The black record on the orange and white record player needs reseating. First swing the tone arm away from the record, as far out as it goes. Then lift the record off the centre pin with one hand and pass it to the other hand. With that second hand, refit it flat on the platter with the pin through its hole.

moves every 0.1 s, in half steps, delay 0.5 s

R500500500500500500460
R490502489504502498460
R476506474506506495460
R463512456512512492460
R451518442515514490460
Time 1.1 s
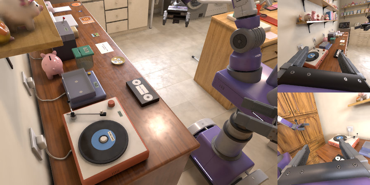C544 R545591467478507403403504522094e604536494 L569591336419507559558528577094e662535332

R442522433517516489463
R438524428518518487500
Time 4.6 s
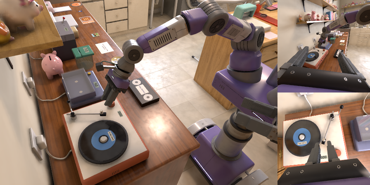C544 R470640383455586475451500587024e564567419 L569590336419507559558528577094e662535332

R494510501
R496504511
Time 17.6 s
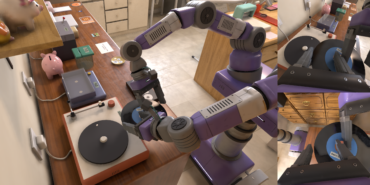C544 R520634373542580457427501431074e559567432 L498633358442555561573501568067e600576343

R482462522500508500500 L496500497500496500500
R478466529500518500500 L489500492500490500500
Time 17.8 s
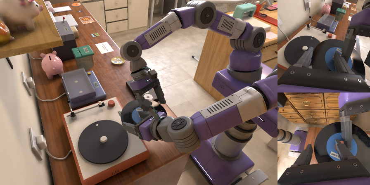C544 R520634373542580457427501431074e559567433 L498633358442555561573501568067e600576343

R473468540500526500500 L481498489500484500500
R464470554498532501500 L474500484500478500500
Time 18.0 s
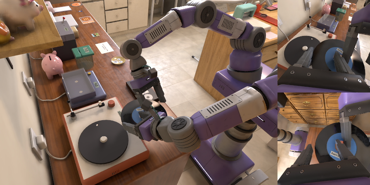C544 R520631373542580457428501431074e559566433 L498633358442555561573501568067e600576343

R457474566498532501500 L468500480500472500500
R452480575501530502500 L462502477500468500500
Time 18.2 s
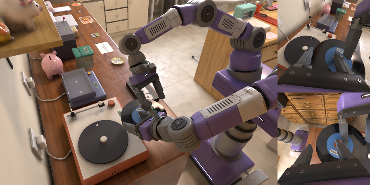C544 R518627376541580456426501433074e559565434 L498633358442555560572501569067e600576343

R453486572501526502500 L460502473500466500500
R461490562500522500500 L461504475500464500500
